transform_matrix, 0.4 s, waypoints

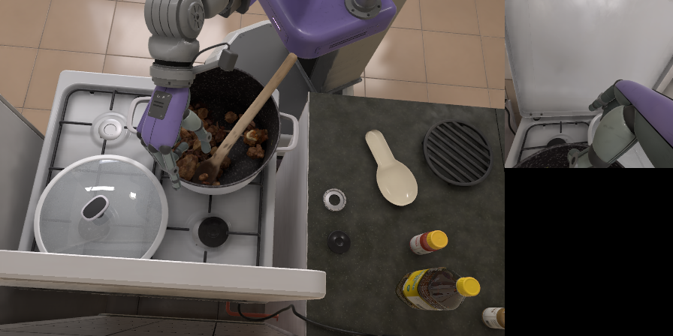R 501 427 191, -14 46 -88, 84 52 14, 41, tips 15 6 122, 15 88 122, 6 36 87, -9 31 78, -18 32 70. Camera 546 645 825, -20 -25 -95, -90 44 7
matrix: -0.518 0.843 -0.143 0.501 0.719 0.520 0.461 0.427 0.463 0.137 -0.876 0.191; gripper: 0.041; thumb: 0.015 0.006 0.122; index: 0.015 0.088 0.122; middle: 0.006 0.036 0.087; ring: -0.009 0.031 0.078; little: -0.018 0.032 0.070

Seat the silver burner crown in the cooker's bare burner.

matrix: -0.678 0.735 -0.021 0.427 0.706 0.659 0.259 0.482 0.204 0.161 -0.966 0.177; gripper: 0.042; index: 0.015 0.089 0.122; little: -0.018 0.032 0.071
